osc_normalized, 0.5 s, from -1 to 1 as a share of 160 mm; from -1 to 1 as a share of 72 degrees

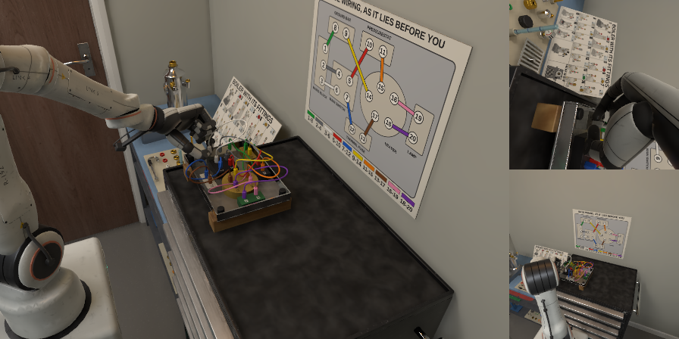R 533 270 71, 59 -42 -68, 58 81 0, 0, tips 24 52 153, 26 83 156, 9 64 90, -14 61 80, -31 59 73. Base. Camera 238 -651 740, 34 72 -60, 91 -42 0

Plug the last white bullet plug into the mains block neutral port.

[0.036, -0.010, 0.129, 0.000, 0.000, 0.000, 0.97, 0.000, 0.000, 0.000, 0.001, 0.007, -0.001, 0.000, 0.000, 0.000, 0.000, 0.000, 0.000, 0.000, 0.000, 0.000, 0.000, 0.000, 0.000]
